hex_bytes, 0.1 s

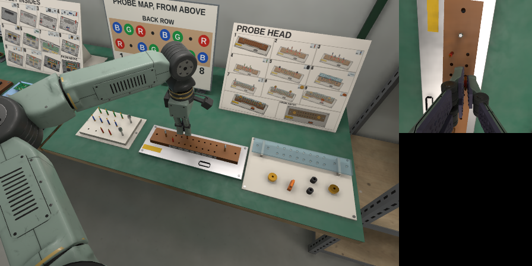R -52 546 463, 0 100 0, 21 0 98, 4. Base. Camera 621, -1 77 63, 100 1 0

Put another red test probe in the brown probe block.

80B7FF842800800800FFF800800800
